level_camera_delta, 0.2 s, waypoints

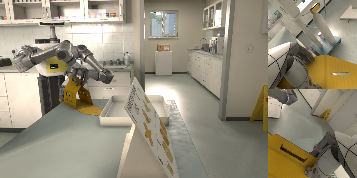R -340 261 1321, -3 100 4, 78 0 63, 12, tips 14 21 134, 24 49 134, 7 50 135, -11 51 131. L -491 398 1482, 5 100 -1, 34 -1 94, 70, tips 12 -8 134, 25 -94 135, 7 -94 136, -11 -94 131. Base. Camera 1236, 0 22 97, 100 2 0

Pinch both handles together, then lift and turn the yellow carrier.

R500501499500500500499t499501500i500501500r500500500 L500507501503500499501t500500500i499500500m500500501r500500500 B500500500
